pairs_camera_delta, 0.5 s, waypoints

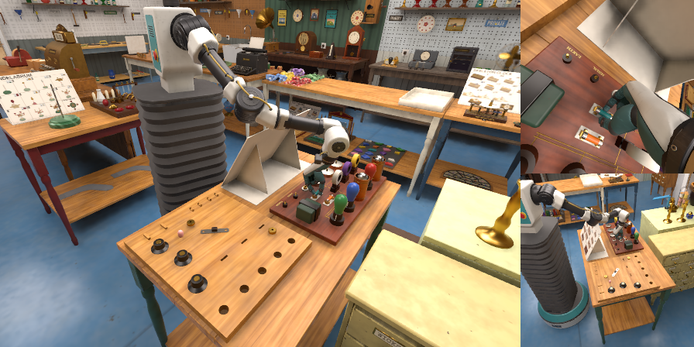R 214 69 1009, 24 91 33, -73 -6 68, 4, tips 16 33 124, 16 58 125, 7 45 62, -10 43 56, -22 42 51. Base. Camera 597, 1 -86 -51

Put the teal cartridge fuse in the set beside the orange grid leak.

position x=+0 y=-8 z=-5 grip=+4 thumb thumb_x=+0 thumb_y=-1 thumb_z=+0 index index_x=-1 index_y=+6 index_z=+1 middle middle_x=+0 middle_y=+0 middle_z=+1 ring ring_x=+0 ring_y=+0 ring_z=+1 little little_x=+0 little_y=+0 little_z=+0 | base forward=+0 left=+0 turn_left=+0.0
